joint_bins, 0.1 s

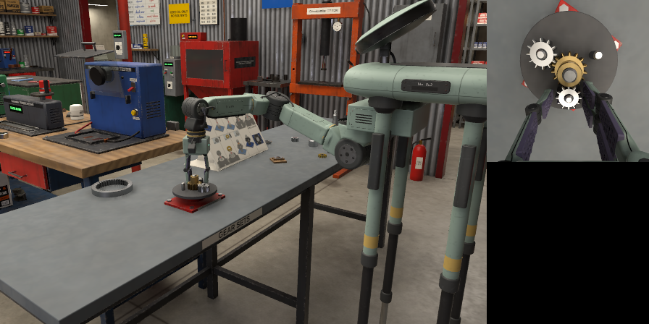R joints 8 110 -88 88 -71 93 -40, 660 333 910, 1 0 -100, 86 50 1, 47. Torso joints 584. Base. Camera -277 1337 1379, 57 -77 -29, -81 -59 0

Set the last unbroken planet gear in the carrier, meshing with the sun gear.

127 130 130 124 131 133 126 115 128 128 128 128
